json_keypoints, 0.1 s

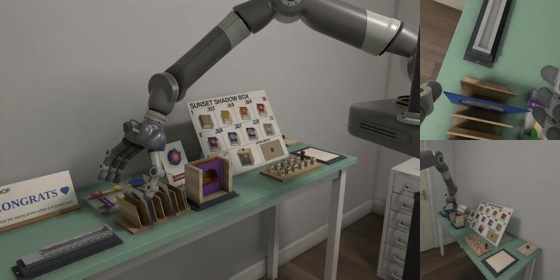R 335 725 129, -16 47 -87, 85 51 12, 124, tips 0 -75 177, 30 72 178, 0 72 178, -30 71 178. Camera -643 906 538, 88 -38 -29, -39 -92 -1
{"arm": {"points": [354.2, 668.8, 232.9, 274.2, 688.7, 119.8, 396.6, 762.1, 137.6], "thumb": [0.0, -74.7, 176.6], "index": [30.3, 71.7, 178.3], "middle": [0.0, 72.4, 178.3], "ring": [-30.3, 71.5, 178.2]}}

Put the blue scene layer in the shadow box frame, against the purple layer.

{"arm": {"points": [353.9, 668.5, 230.7, 277.1, 690.4, 118.2, 393.2, 759.9, 135.1], "thumb": [0.0, -69.7, 175.6], "index": [30.3, 64.8, 178.3], "middle": [0.0, 65.4, 178.3], "ring": [-30.3, 64.5, 178.2]}}
